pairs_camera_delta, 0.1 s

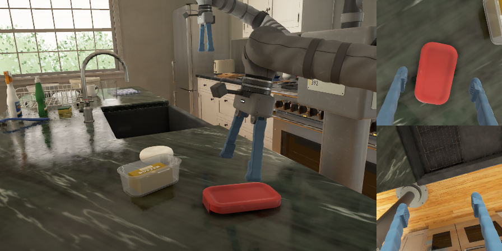R 84 -368 1385, 4 97 25, -26 -23 94, 124. L 114 86 645, -18 96 20, -26 -24 93, 124. Camera 343, -4 -97 -26

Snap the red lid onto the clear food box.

R: position x=+0 y=+0 z=+0 rotation rx=+0.1 ry=+0.0 rz=+0.0 | L: position x=+11 y=+13 z=-1 rotation rx=+0.0 ry=+1.1 rz=+0.2
